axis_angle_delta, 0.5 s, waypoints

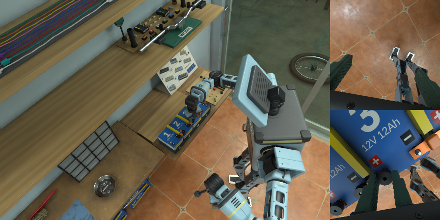R 435 -182 128, 0 1 -100, -85 -52 0, 23. L 312 381 229, 0 0 -100, 15 -99 0, 104. Base. Camera 357 728 1474, 17 -59 -79, -98 -10 -14

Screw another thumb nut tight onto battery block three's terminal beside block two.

right position: 0.0 -0.1 -0.1; rotation: 0.01 0.01 -1.00 63.8; gripper: 0.0
left position: 0.0 0.0 0.0; rotation: 0.00 -0.81 -0.59 0.6
base: 0.0 0.0 0.0
